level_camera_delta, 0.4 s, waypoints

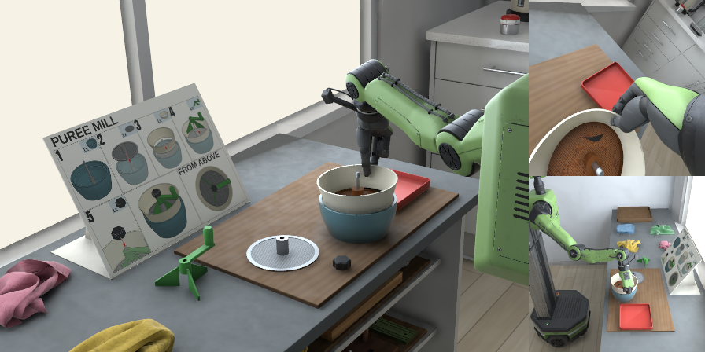R 190 649 1512, -8 97 -21, 37 23 90, 0, tips 15 40 123, 22 51 125, 6 50 124, -10 40 59. Base. Camera 764, -2 40 92, 100 5 0

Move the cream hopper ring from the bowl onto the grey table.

R499430500500497500500t505532483i497482492m498486491r500501498 B500500500
